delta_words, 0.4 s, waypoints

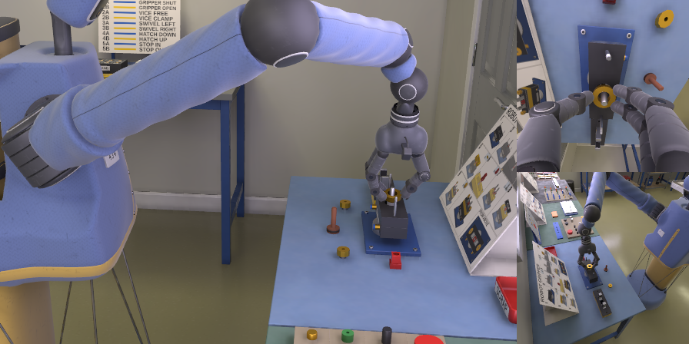R 314 567 1445, 0 98 22, -100 -2 9, 30, tips 0 -27 176, 15 26 178, -15 25 178. Base. Camera 680, 0 34 94, 100 -1 0

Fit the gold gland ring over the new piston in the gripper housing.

R right 1 down 1 away 1 tipnear 7 close 15t500509497i500492498m500494498 B500500500
